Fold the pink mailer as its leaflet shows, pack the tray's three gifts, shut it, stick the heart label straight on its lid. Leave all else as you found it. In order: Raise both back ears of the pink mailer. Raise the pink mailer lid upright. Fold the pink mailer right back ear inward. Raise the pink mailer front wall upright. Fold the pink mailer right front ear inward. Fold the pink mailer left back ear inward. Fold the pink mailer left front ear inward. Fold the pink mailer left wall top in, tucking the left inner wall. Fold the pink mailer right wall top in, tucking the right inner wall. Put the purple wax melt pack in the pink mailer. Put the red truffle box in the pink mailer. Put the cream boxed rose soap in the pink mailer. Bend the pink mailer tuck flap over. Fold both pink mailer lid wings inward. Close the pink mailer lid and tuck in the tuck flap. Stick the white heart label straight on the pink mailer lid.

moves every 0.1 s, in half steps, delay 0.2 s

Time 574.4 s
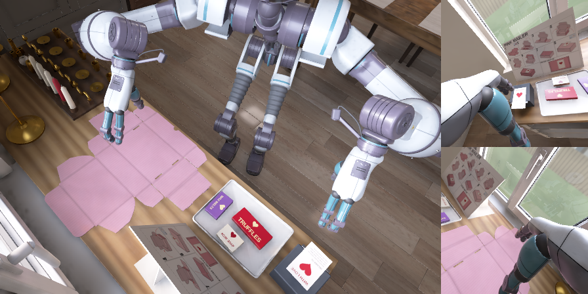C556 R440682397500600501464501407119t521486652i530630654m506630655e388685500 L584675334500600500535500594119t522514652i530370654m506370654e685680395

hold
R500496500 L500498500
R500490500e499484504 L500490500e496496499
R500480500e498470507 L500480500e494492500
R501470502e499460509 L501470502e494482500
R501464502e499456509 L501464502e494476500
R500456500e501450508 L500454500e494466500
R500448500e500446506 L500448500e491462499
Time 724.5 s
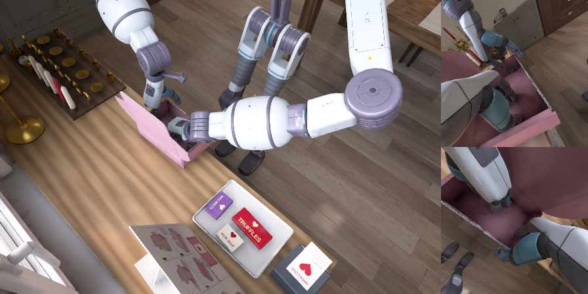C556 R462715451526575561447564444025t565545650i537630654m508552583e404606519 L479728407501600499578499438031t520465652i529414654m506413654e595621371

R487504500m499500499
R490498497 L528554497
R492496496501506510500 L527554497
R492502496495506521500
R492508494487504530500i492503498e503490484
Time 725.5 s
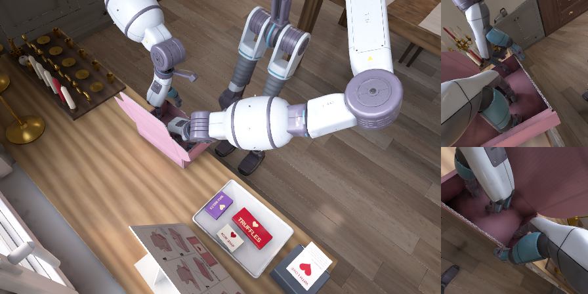C556 R462716450511585551437546437023t565545650i537627655m507550580e405604516 L479728407500600499578499438031t520465652i529414654m506414654e595621371

R489506498498506511500 L525552500
Ri492507497
Ri492507497
R490504497500508506500
R497506497500516506500i492507497
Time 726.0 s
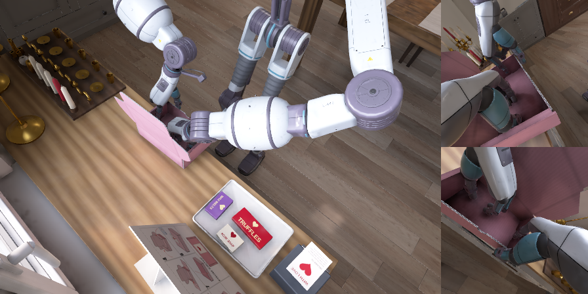C556 R462718449500590543433532433022t565545650i537625655m507550580e405605514 L479728407500600499578499438031t520466652i529414653m506414654e595621371

R499510496502520506500
R497514497502516506500
R494520500t503501499i492507497
R492524503503508503500t504501498
R491526503t504501498i492507497
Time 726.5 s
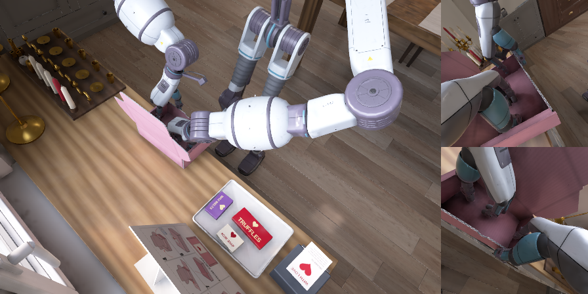C556 R463719448502590543429531437023t564544650i535624656m507550580e406607512 L479728407500600499578499438031t520466652i529414653m506414654e595621371

R491532503t504502498
R491534505t504503498i492507497m500500501 L523552500
Ri492507497m500501503
hold
hold
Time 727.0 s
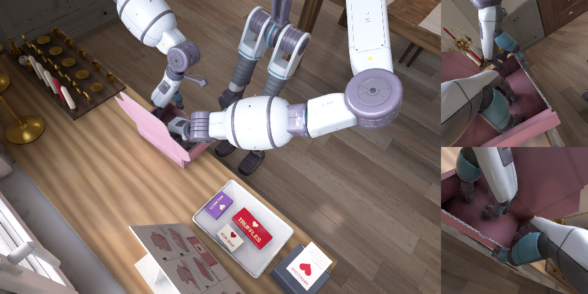C556 R463720448500591541428528437024t568541649i534622656m508549579e407609512 L479728407500600499578499438031t520466652i529414653m506414654e595622371

R490516508498498501500 L521546499
R490500508489490504500e488490521 L516540499
R491484505483484506500t499504499i497509497m499501501e486480528 L515534499
R487466500479482505500t495501501i496507497m499501500e481472538 L513526500
R485438501470478500500t493500502i495507497m499500499e470456574 L509520501
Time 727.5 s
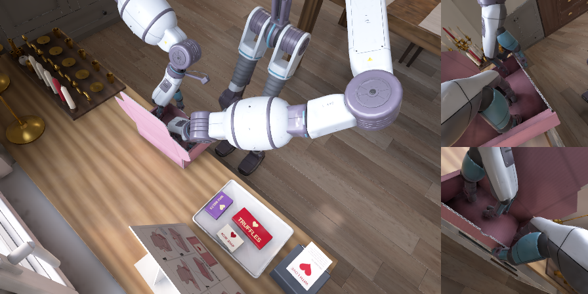C556 R463721448497593537430525433023t570543648i532622656m508549580e406609514 L479728407501600499578499438031t519466652i529415653m506415654e595622371

R484424501466474493500t493501502i495507497e464450603 L507516502
R488442502475482494500t497501501e477462582 L507514502
R497482503i502507498m501500500e491490537
Ri504504499e500502506
Ri504502500
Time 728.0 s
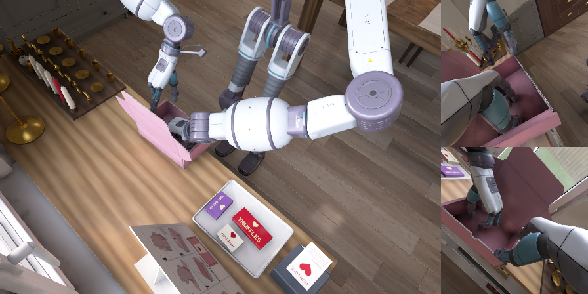C556 R459706447492599511447505416024t563544650i525627654m507550580e399599532 L479728407501600500578499437032t521468652i530416654m506415654e595622371

R499500498500500500500 L499502498500500500500
L499502498
Rt499500500
R503506501i500501500
hold
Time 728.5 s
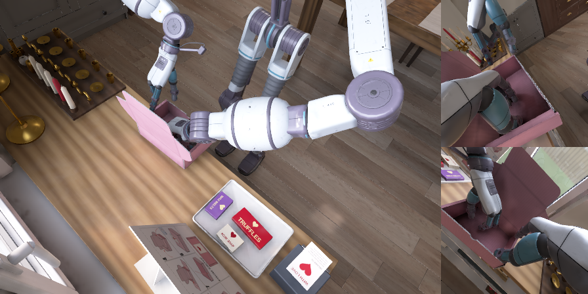C556 R459705447492599510447504415025t564544650i530629654m508550580e399598533 L479727407500600499578499437035t521469653i530414654m506414654e595621371

R502508499 L503508503t500501501i500499500m500499500
R503512501499498498500 L504514505502500499500
R503514501499496496500 L504516507
L504514505
hold
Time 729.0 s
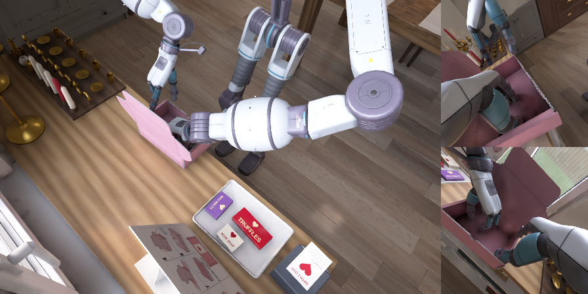C556 R459705447492599509447504415026t563544650i530630654m508550580e399599533 L479728407500600500578500437037t521471653i530413654m506413654e595622371

L503514503503500501500
Lt502500500
hold
R500504500
hold
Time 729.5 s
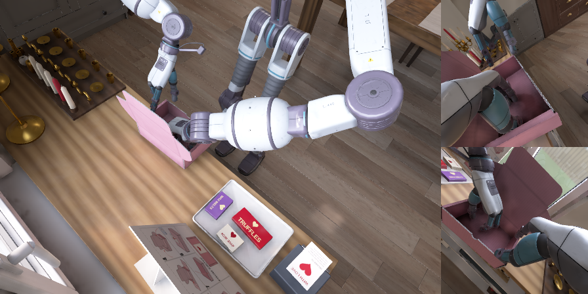C556 R459706447493599509448504414026t563544650i530630654m508550580e399599534 L479728407500600500578500437038t520471653i530413654m506413654e595622371

R503504501 Lt503500500
R503504501
R503504501
Lt503499500
hold
Rt497499501i500498501m500498503 Lt504499500
R486488513490502501500t460495503i500494501m499501544
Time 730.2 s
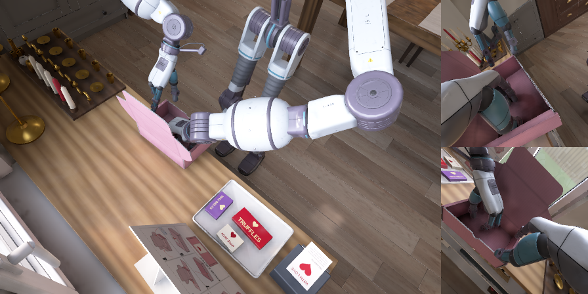C556 R460707447493599509448504415026t563544650i530630654m508550580e399600534 L479728407500600500578500437038t520471653i530413654m506413654e595622371

R464468536476504504500t459495503i500490501m498529574e486496594
R445454555468506505500i500489500e484494639 L502510506502498499500i499500501
R440450561463506504500t489497499m499529532e491494653 L501502508503494501500t504498501
R457462547472504503500i500495499m499509506 L494498513496500508500
R480482522486502503500i500493500 L482498515486514515500t500499500i500498500
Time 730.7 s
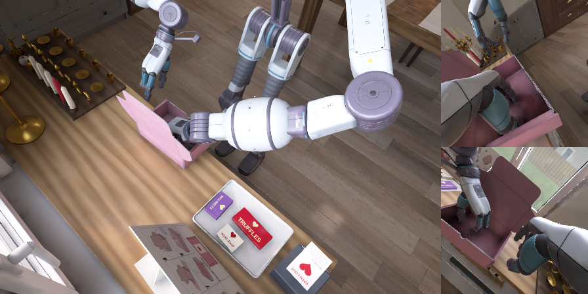C556 R454701453491599496446491416033t524539653i529618656m507568648e397599550 L479728407500600500578500437038t522471653i530414654m506413654e595622371

Ri500491500 L470498517480524522500t499500500
R499504496t500501500i500489500 L467500515479526524500t497501499e484500501
Ri500489500 L468500517477526525500t498501500
Ri500489500 L467498520477528525500t498501500
Ri500489500 L472502512482520517500
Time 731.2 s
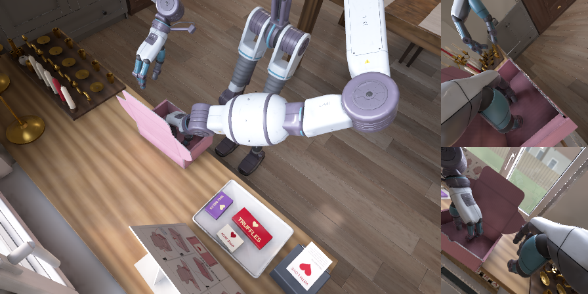C556 R448696458489598483445480419033t521538653i529605655m506577654e397599565 L473727410484598487568502427037t523470653i529413655m506413654e594622371

Ri500489500 L478504493492510507500
Ri500489500 L480506477499502503500
R499502498500500500500i500489500 L481510475
Ri500489500 L476508472
Rt500503499i500498499m500499499 L469504464500502500500i501500500
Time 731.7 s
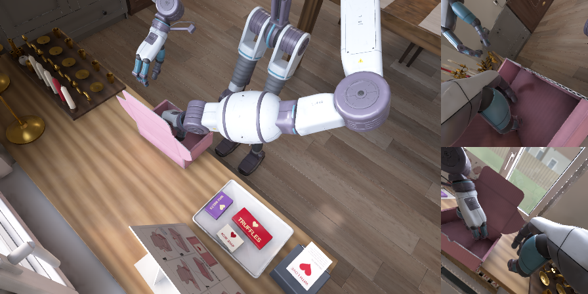C556 R448696458489598483445480419024t522538653i529587655m506577654e397598565 L465727410472594480558500419038t521471653i529413655m506413654e590623372

Rt501512497i500495498m500496498 L462506458
Rt500499500i500497500m500501500 L460506457500502500500e468508507
Rt500502500i500495500m500499500 L460506457500502500500e467508507
Rt501507498i500491498m500497499 L460506457499504498500
Rt500496501i501500500m500501500 L460506459
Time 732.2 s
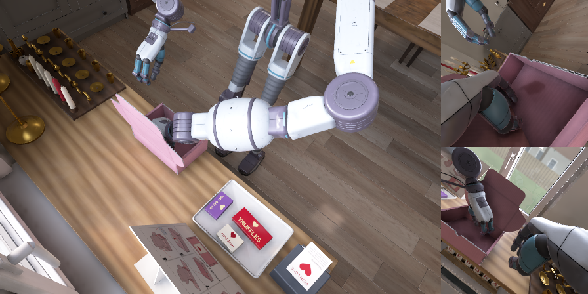C556 R448696458489598483445480419011t522545651i529579654m506575653e397598565 L458727401471594482557501418038t521471653i530414654m506413654e584626373

Rm500502501 L460506457498502501500
L459506455498502501500
L460506457e461510509
L476498474497502499500i499499500
L503484503
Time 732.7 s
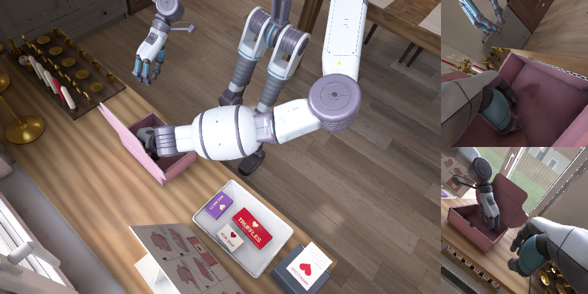C556 R448696458489598483445480419018t522539653i530577654m506577654e397598565 L446727390471594483554502416038t521471653i530414654m506413654e576630376

R500500500 L525460519504492492500
L537434515514480480500e521440474
L537422510522472471500e512430475
L539422508525468468500i501501500e512434479
L528444507519476476500e510454486
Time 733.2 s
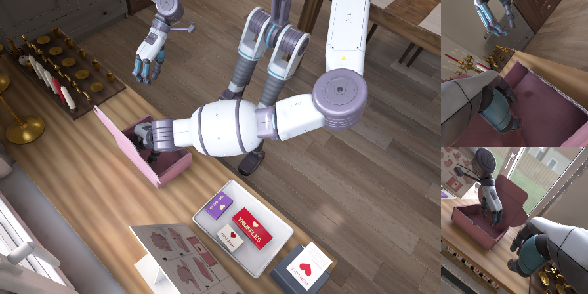C556 R448696458489598483445480419018t522539653i530578654m506577654e397598565 L450717390480597486561501421038t521471653i529413654m506413654e576623373

L513474502511488488500
hold
hold
hold
hold
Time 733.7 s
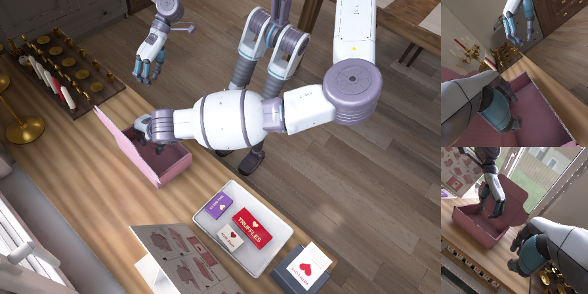C556 R448696458489598483445480419018t522539653i530578654m506577654e397599565 L455708392495600496572501430038t521471653i530414654m506413654e578614370

hold
R500498500
hold
hold
hold
L511474496500496500500t500502500i500497500m500498500
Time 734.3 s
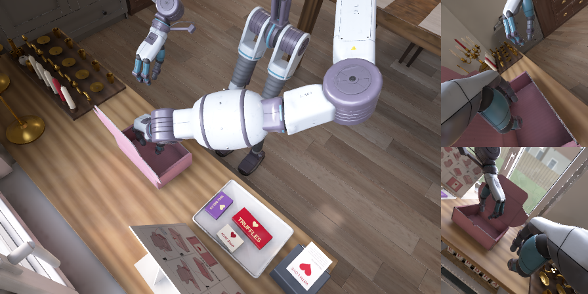C556 R448696458489598483445480419018t522539653i530578654m506577654e397598565 L455708392495600496572501430038t521471653i530414654m506413654e578613370

L526452489500488500500t500506500i500494500m500494500
L554452473499470498500t500509500i500491500m500491500
L583478465501452497500t500511500i500490500m500489500e597448486
L590492461500442500500t500511500i500489500m500489500
L582496461500442500500t500512500i500489500m500489500
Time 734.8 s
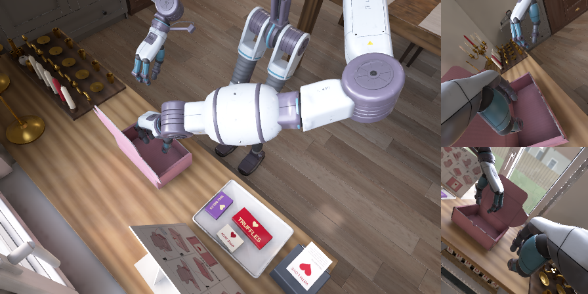C556 R448696458489598483445480419018t522539653i530578654m506577654e397598565 L463701388497600495581500442051t521477653i530406654m506406654e586608368

L574504462500442500500t500512500i500488500m500489500
R498502501 L567508460500440500500t500512500i499489500m500489500
L562508458500440500500t500511500i499489500m500489500
L560510454500440500500t500510500i500490500m500490500
L557512451499440498500
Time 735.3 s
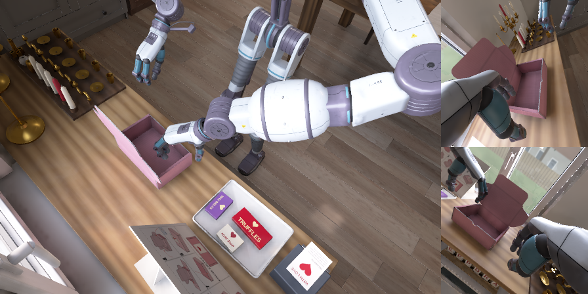C556 R448696458489598483445480419018t522539653i530578654m506577654e397598565 L483701378499600494600500491086t521495653i530389655m506389654e611600367

L557516451499440498500
L556518447499440498500i500499500
L556520443497440499500e539520514
L560524435497440499500e530514513
L559530431497442499500e523516511
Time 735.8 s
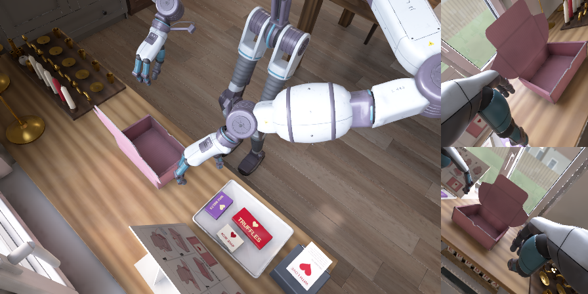C556 R448696458489598483445480419018t522539653i530578654m506577654e397598565 L498704365503600495590499543103t521504653i530380655m506381654e627607372

L551546438500454500500e512522511
L540562457499468498500e500528506
L521544476499482498500
L506518492
hold
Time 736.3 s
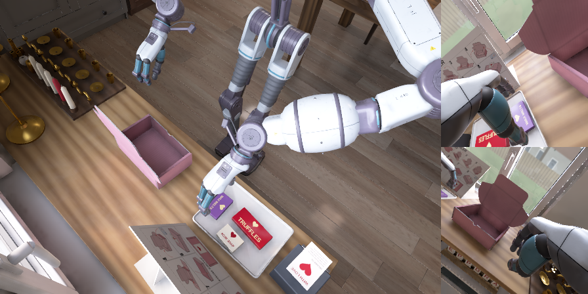C556 R448696458489598483445480419018t522539653i530578654m506577654e397598565 L512715351505600497566499575103t521504653i530380655m506381654e632612375

hold
L500500500
hold
L499500498
L499500498
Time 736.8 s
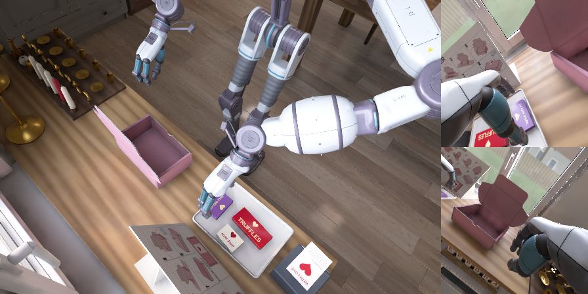C556 R448696458489598483445480419018t522539653i530578654m506577654e397598565 L512715351505600496565499576103t521504653i530380655m506381654e632613375

hold
hold
hold
L501528496
L500552494500498500500
L501556496
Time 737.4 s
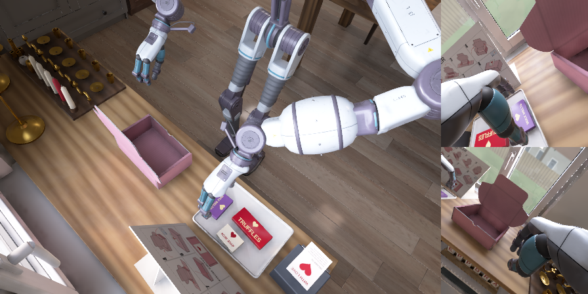C556 R448696458489598483445480419018t522539653i530578654m506577654e397598565 L511716350505600496565499576103t521504653i530380655m506381654e631613375

L499534496
L500526500
L503524501
L501516502
hold
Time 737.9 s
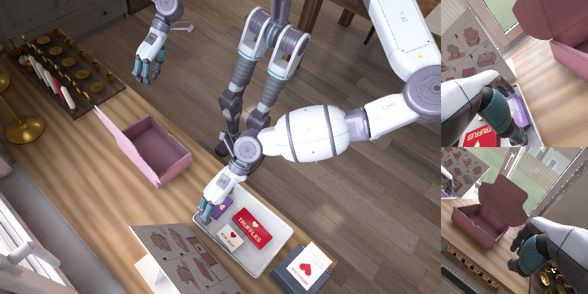C556 R448696458489598483445480419018t522539653i530578654m506577654e397598565 L512727349506600496565499576103t521504653i530380655m506381654e629618376

Lm500499500
hold
hold
L500504500m500498501
L500502500
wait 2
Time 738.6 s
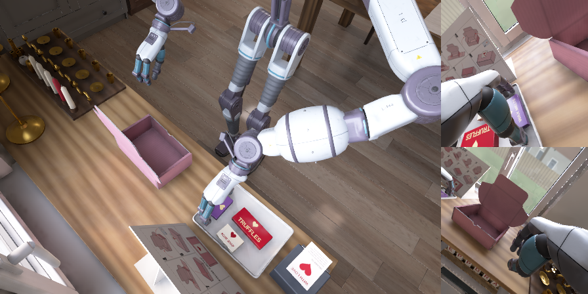C556 R448696458489598483445480419018t522539653i530578654m506577654e397598565 L512727349505600495565501576103t521504653i530380655m506381654e629620376

Li500502500m500501500
Lt501496500i500505500m500504500
Lm500505500
L501502502i500505500m500505500
Lt500496500i500505500m500505500
Lt500496500i500506500m500505500
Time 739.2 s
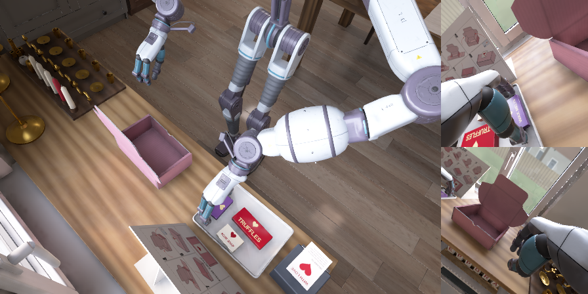C556 R448696458489598483445480419018t522539653i530578654m506577654e397598565 L511727349505600496565500576097t521500654i530384655m506383654e628619376

Li500506500m500505500
Lt500496500i500506500m500505500
Lt500496500i500507500m500505500
Lm500505500
Lt500502500i500507501m500500499
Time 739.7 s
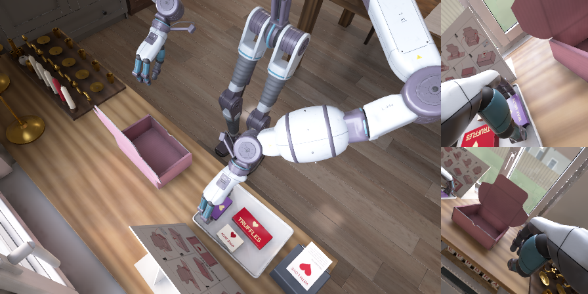C556 R448696458489598483445480419018t522539653i530578654m506577654e397598565 L511727349505600496565500576086t522496654i530389654m506391654e628619376

Lt500499500i500503501m500501500
Lt500493500i500505500m500501500
Lt500487500i500507500m500504500
L503504501t500487500i500508500
Lt500488500i500509500m500505499
Li500510500m500506500
hold
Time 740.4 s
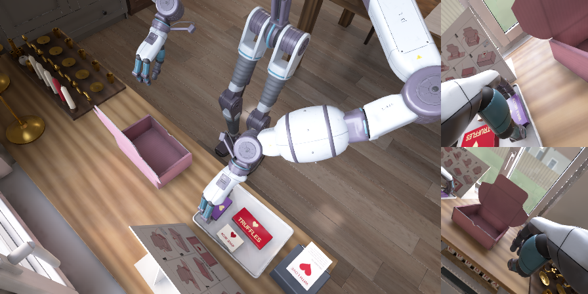C556 R448696458489598483445480419018t522539653i530578654m506577654e397598565 L511727349505600496565500576080t522493653i530393654m506393654e629619376

hold
L499472504e504478494
L492438509502506499500e510464492
L466414524500526500500e504456488
L444418547500544500500e491460486
L431428558500556500500
L430438554502560499500
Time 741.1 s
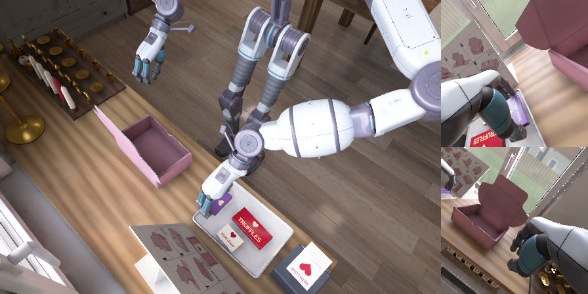C556 R448696458489598483445480419018t522539653i530578654m506577654e397598565 L509717351504600496570500571080t522493653i530394655m506394655e630614375

L432452555502562499500
L436460554502562499500
L439466555503562501500e447462480
L437472558503562501500e436458480
L439484561503562501500e428464480
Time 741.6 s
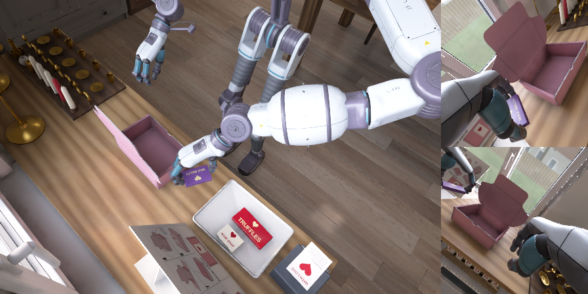C556 R448696458489598483445480419018t522539653i530578654m506577654e397598565 L492702366502600493596500527080t522494653i530394655m506394655e622605370

L440494565503562501500e421476485
L438506566502562499500e416492489
L431506564501560502500e410510495
L420516563502560499500
L413520560502560499500
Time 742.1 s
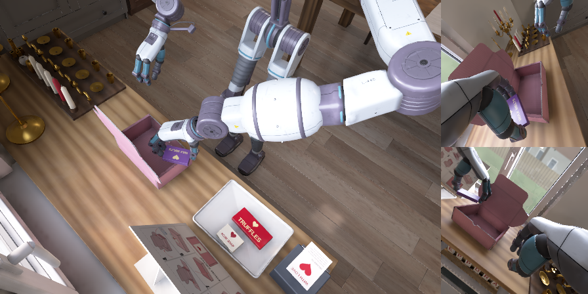C556 R448696458488598483445480419018t522539653i530578654m506577654e397598565 L475699381498600493596500472080t522494653i530394655m506394655e603598366

L416530550501550502500
L431540539501536502500e414550519
L461530522501520502500e445528513
L486510507e479508505
Le500502500
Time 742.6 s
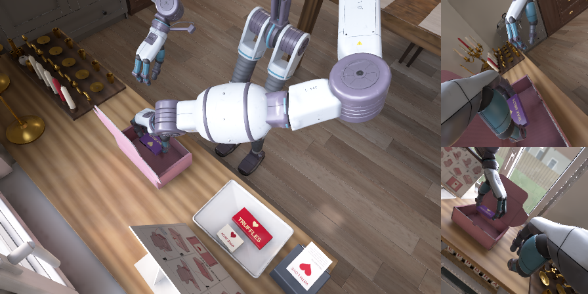C556 R448696458489598483445480419018t522539653i530578654m506577654e397598565 L455706395496600496573500432080t522494653i530394655m506394655e578610369

hold
L503504501
L500518500
L500538500t501487500i500508500
L500552500
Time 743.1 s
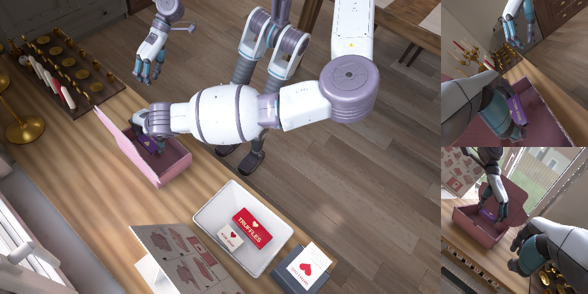C556 R448696458489598483445480419018t522539653i530578654m506577654e397598565 L453707396495600496571501430080t522494653i530394655m506394655e575611370

L500554500
L500554500e487528511
L501554502e487526511
L500540500
L500526500
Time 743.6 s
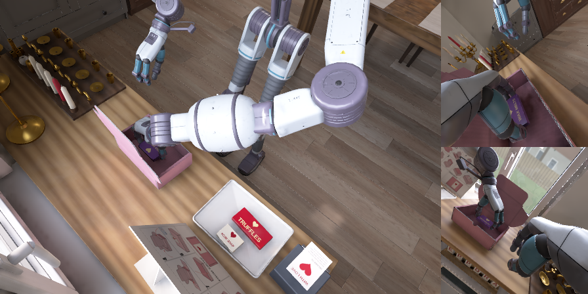C556 R448696458489598483445480419018t522539653i530578654m506577654e397598565 L453719396495600496571501430080t522493653i530394655m506394655e573619372

L500516500
L501514502
L501512502
hold
hold
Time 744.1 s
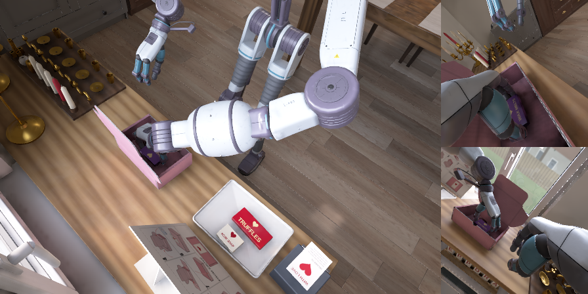C556 R448696458489598483445480419018t522539653i530578654m506577654e397598565 L453727396495600496571501430080t522493653i530394655m506394655e572623374

hold
Lt500490500i500506500m500503499
Lt500497500i500502500m500501500
Lt500501500i500499500m500499500
hold
Li500499500m500499500
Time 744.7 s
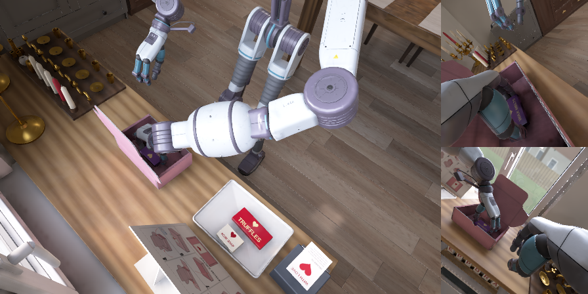C556 R448696458489598483445480419018t522539653i530578654m506577654e397598565 L453727397495600496571501430080t522494653i530394655m506393655e572623374

Lt500501500i500499500m500499500
Lt500503500i500497500m500497500
Lt500507500i500492500m500492500
Lt500509500i500490500m500489500
Lt500510500i500489500m500488500
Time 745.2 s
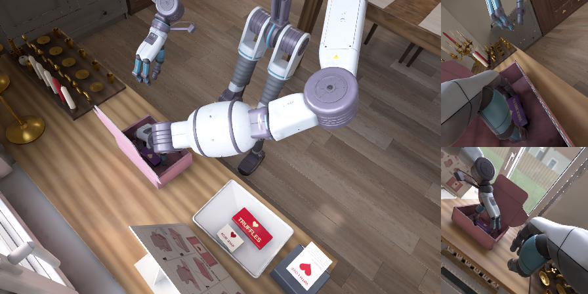C556 R448696458489598483445480419018t522539653i530578654m506577654e397598565 L453727397495600496571501430085t522497653i530391655m506391655e572623374

Lt500509500i500493501m500489500
Lt500509498i500493500m500489499
Li500494499
Li500494498
Lt500501500m500498500
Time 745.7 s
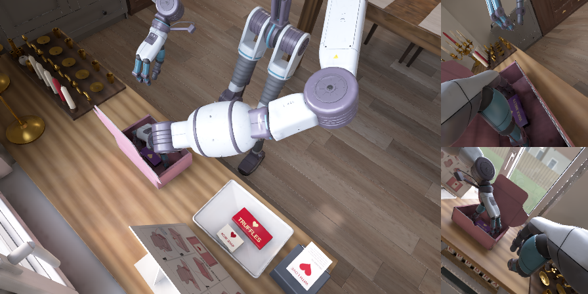C556 R448696458489598483445480419018t522539653i530578654m506577654e397598565 L453727397495600496571501430116t522511653i530376655m506374655e572623374

hold
Li500499500
hold
hold
hold
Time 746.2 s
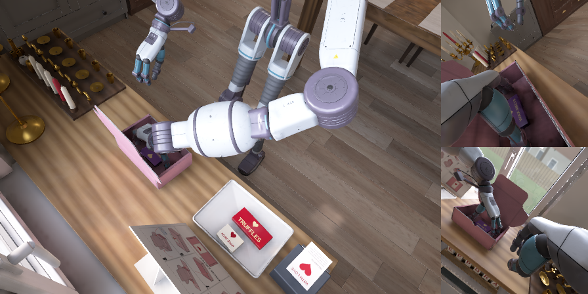C556 R448696458489598483445480419018t522539653i530578654m506577654e397598565 L453727397495600496571501430119t522514652i530370653m506369654e572623374

L499494498
L499468498
L501436497e511458483
L508406493e522440478
L521394487500502500500e535436478
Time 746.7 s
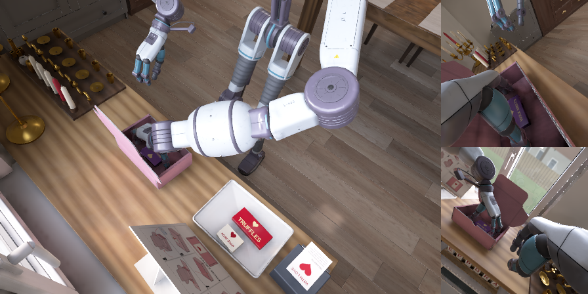C556 R448696458489598483445480419018t522539653i530578654m506577654e397598565 L453725396495600496571501430119t522514652i530370653m506369654e573622373

L542398469e556442479
L561412449501502497500e572452482
L575442428501502497500e578470488
L579470411502502499500e578486494
L586494407502504499500e576498499
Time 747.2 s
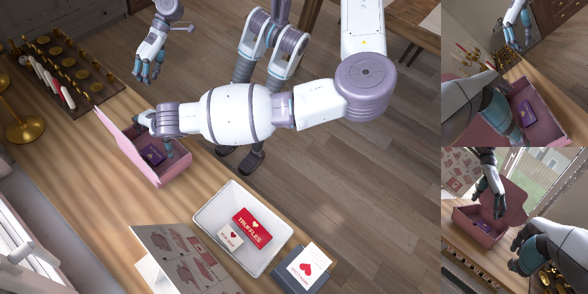C556 R448696458489598483445480419018t522539653i530578654m506577654e397598565 L461700390495600495570500429119t522514652i530370653m506369654e584607368

L590508412e573502502
L595516419e572504505
L598516422500502500500e570502508
L601520425e566502509
L602520427499502498500e563500510
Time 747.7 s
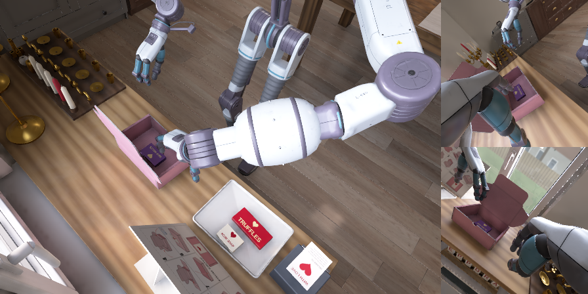C556 R448696458489598483445480419018t522539653i530578654m506577654e397598565 L483698368494600496569501427119t522514652i530370653m506369654e604606367

L602522429499502498500e559502511
L602522429e555500513
L603524431499502498500e551500512
L601522431e544502512
L602528433e537504510
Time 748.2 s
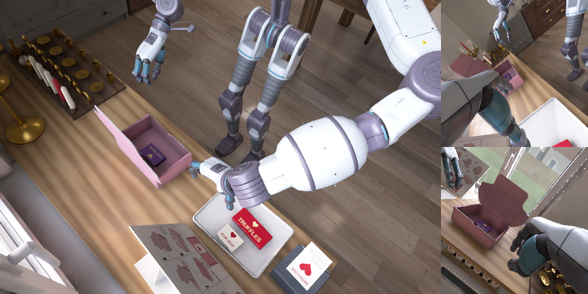C556 R448696458489598483445480419018t522539653i530578654m506577654e397598565 L510703349494600496567501426119t522514652i530370653m506369654e621606370

L598528435500500500500e531504510
L579542447
L555550464
L526536483
hold
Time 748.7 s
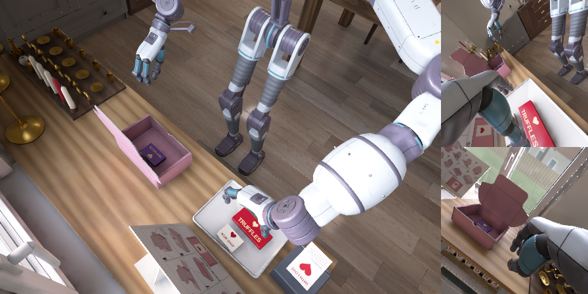C556 R448696458489598483445480419018t522539653i530578654m506577654e397598565 L535710333494600496567501425119t522514652i530370653m506369654e631607373

hold
hold
hold
hold
Lt500501500i500498499
